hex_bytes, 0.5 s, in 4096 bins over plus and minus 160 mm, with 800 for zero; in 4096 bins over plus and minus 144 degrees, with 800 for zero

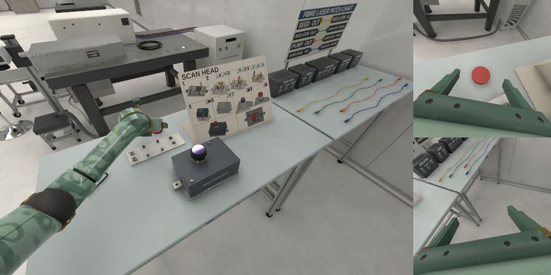R 590 344 248, 31 65 70, 92 0 -40, 110. L -229 480 574, -1 68 73, 100 0 2, 96. Base. Camera 532, 0 69 72, 100 0 0

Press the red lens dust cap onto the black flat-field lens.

80080080080080080000D7CC802935800800800505800800800
